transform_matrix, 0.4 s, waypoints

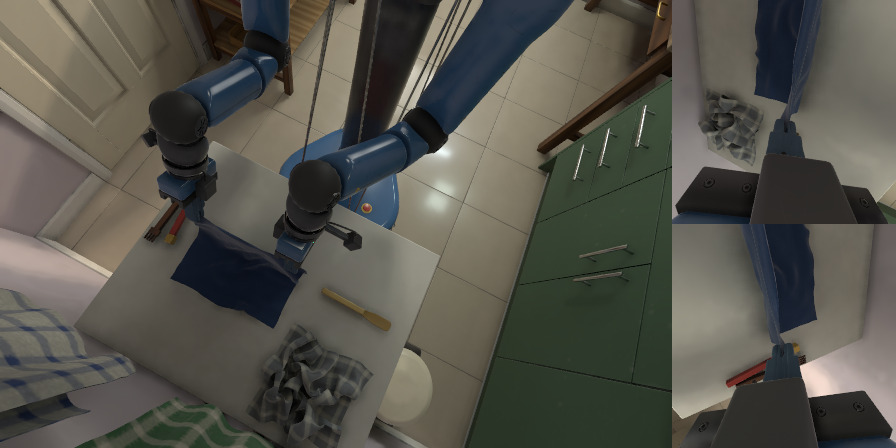R 527 -165 911, 39 0 -92, 92 0 39, 2. L 528 62 911, 39 0 -92, -92 0 -39, 2. Base. Camera 605 140 1521, -30 -6 -95, -45 89 8
right matrix: 0.000 0.921 0.389 0.527 1.000 0.000 -0.001 -0.165 0.000 0.389 -0.921 0.911; gripper: 0.002
left matrix: 0.001 -0.922 0.388 0.528 -1.000 -0.001 0.001 0.062 -0.001 -0.388 -0.922 0.911; gripper: 0.002
base: 0.000 0.000 0.000

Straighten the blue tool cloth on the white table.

right matrix: 0.001 0.994 0.111 0.442 1.000 -0.001 0.000 -0.165 0.000 0.111 -0.994 0.825; gripper: 0.005
left matrix: 0.000 -0.993 0.116 0.443 -1.000 0.001 0.003 0.062 -0.003 -0.116 -0.993 0.825; gripper: 0.004
